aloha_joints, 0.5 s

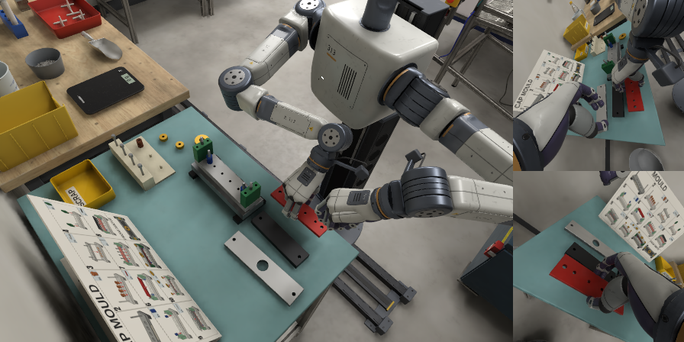R joints 76 -13 -89 98 39 -100 93, 395 212 919, 0 0 -100, 98 20 0, 45, tips 15 14 124, 23 74 125, 6 74 125, -9 40 60, -20 39 54. L joints 120 91 -102 119 114 -72 -26, 411 339 1062, 0 0 -100, -58 82 0, 28, tips 15 -25 124, 23 -69 126, 6 -68 126, -10 -40 66, -22 -39 60. Torso joints 663. Base. Camera 784 535 1709, -36 -49 -79, -84 54 5
[2.097, 1.585, -1.785, 2.072, 1.994, -1.260, -0.453, 0.30, 0.015, -0.025, 0.124, 0.023, -0.069, 0.126, 0.006, -0.068, 0.126, -0.010, -0.040, 0.066, -0.022, -0.039, 0.060, 1.321, -0.226, -1.546, 1.715, 0.689, -1.753, 1.625, 0.47, 0.015, 0.014, 0.124, 0.023, 0.074, 0.125, 0.006, 0.074, 0.125, -0.009, 0.040, 0.060, -0.020, 0.039, 0.054, 0.663, 0.000, 0.000, 0.000]

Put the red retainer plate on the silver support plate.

[2.096, 1.585, -1.785, 2.073, 1.993, -1.259, -0.452, 0.29, 0.015, -0.025, 0.124, 0.023, -0.069, 0.126, 0.006, -0.068, 0.126, -0.010, -0.040, 0.066, -0.021, -0.039, 0.060, 1.679, -0.021, -1.537, 1.845, 1.040, -1.630, 1.660, 0.31, 0.016, 0.031, 0.121, 0.023, 0.066, 0.124, 0.006, 0.067, 0.123, -0.010, 0.041, 0.057, -0.021, 0.040, 0.052, 0.663, 0.000, 0.000, 0.000]
